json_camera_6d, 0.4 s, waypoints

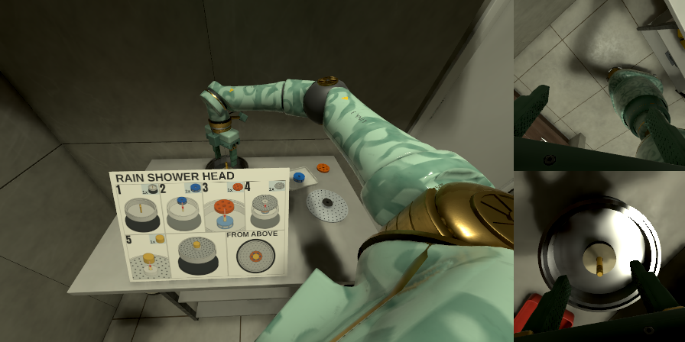R -111 -44 641, 0 75 66, 79 40 -46, 68. L -470 233 32, 0 74 67, 76 -44 49, 110. Base. Head -41 42. Camera 546, 0 -74 -67
{"right": {"position": [-0.111, -0.044, 0.641], "rotation": [0.608, -0.527, 0.594, 0.794, 0.403, -0.455], "gripper": 0.068}, "left": {"position": [-0.470, 0.233, 0.032], "rotation": [-0.655, -0.506, 0.561, 0.755, -0.441, 0.485], "gripper": 0.110}, "base": [0.000, 0.000, 0.000], "head": [-0.716, 0.733]}

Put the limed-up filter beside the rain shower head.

{"right": {"position": [-0.112, -0.002, 0.679], "rotation": [0.608, -0.532, 0.590, 0.794, 0.400, -0.457], "gripper": 0.068}, "left": {"position": [-0.470, 0.233, 0.032], "rotation": [-0.655, -0.506, 0.561, 0.755, -0.440, 0.485], "gripper": 0.110}, "base": [0.000, 0.000, 0.000], "head": [-0.716, 0.733]}
